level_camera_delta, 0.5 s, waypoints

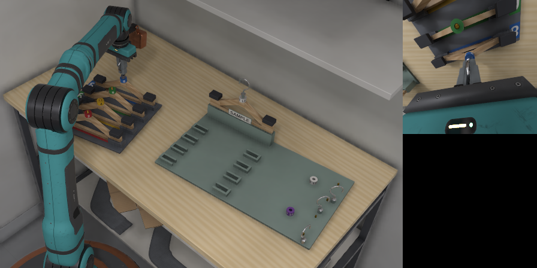R -263 1229 1610, 0 100 0, -83 0 55, 4. Camera 1376, 2 69 72, 100 -3 0

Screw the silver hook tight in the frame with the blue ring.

R500500500500458500496
